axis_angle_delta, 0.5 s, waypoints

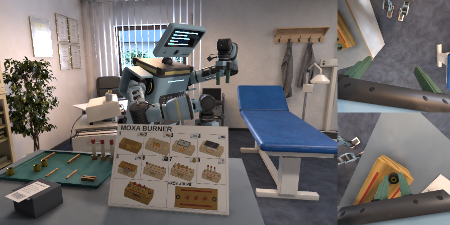R 523 -290 107, 0 0 -100, 97 -24 0, 24. L 428 60 373, 0 0 -100, 0 100 0, 110. Base. Camera 1073 -1267 512, -61 77 -21, 79 62 -1

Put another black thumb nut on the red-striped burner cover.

right position: 0.0 0.0 -1.0; gripper: 1.4
base: 0.0 0.0 0.0
